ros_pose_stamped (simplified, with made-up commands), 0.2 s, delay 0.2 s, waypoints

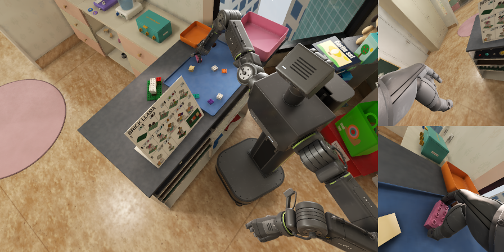R 55 -739 18, 1 0 -100, -23 -97 0, 59, tips 13 4 104, 20 76 105, 5 76 105, -9 34 54, -18 33 49. L 381 299 361, 0 0 -100, -97 26 0, 30, tips 13 -10 104, 12 -69 105, 5 -37 63, -8 -34 55, -17 -32 50. Base. Camera 555 240 1157, -16 -42 -89, -89 45 -6
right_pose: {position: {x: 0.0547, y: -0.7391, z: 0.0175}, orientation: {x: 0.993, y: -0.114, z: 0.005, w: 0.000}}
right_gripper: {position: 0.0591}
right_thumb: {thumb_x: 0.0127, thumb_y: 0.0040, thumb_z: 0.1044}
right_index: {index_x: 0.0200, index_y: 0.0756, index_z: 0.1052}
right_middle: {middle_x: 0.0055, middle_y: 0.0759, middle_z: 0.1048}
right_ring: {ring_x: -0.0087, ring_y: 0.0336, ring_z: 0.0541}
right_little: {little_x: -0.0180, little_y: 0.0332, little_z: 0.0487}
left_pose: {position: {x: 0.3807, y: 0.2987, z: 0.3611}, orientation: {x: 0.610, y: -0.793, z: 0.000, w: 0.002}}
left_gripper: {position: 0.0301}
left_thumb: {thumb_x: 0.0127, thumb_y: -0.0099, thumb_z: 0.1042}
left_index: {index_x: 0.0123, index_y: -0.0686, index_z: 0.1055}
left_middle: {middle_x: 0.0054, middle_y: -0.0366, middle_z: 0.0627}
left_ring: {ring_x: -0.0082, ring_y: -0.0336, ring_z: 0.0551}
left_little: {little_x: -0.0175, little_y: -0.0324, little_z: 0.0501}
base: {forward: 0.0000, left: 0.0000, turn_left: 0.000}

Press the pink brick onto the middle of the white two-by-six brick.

right_pose: {position: {x: 0.0681, y: -0.7347, z: 0.0575}, orientation: {x: 0.994, y: -0.110, z: 0.003, w: -0.002}}
right_gripper: {position: 0.0441}
right_thumb: {thumb_x: 0.0137, thumb_y: 0.0273, thumb_z: 0.1024}
right_index: {index_x: 0.0190, index_y: 0.0626, index_z: 0.1052}
right_middle: {middle_x: 0.0055, middle_y: 0.0628, middle_z: 0.1038}
right_ring: {ring_x: -0.0085, ring_y: 0.0339, ring_z: 0.0493}
right_little: {little_x: -0.0174, little_y: 0.0332, little_z: 0.0448}
left_pose: {position: {x: 0.3812, y: 0.2988, z: 0.3609}, orientation: {x: 0.610, y: -0.793, z: 0.001, w: 0.003}}
left_gripper: {position: 0.0302}
left_thumb: {thumb_x: 0.0121, thumb_y: -0.0099, thumb_z: 0.1049}
left_index: {index_x: 0.0124, index_y: -0.0687, index_z: 0.1055}
left_middle: {middle_x: 0.0054, middle_y: -0.0366, middle_z: 0.0628}
left_ring: {ring_x: -0.0082, ring_y: -0.0337, ring_z: 0.0545}
left_little: {little_x: -0.0172, little_y: -0.0325, little_z: 0.0502}
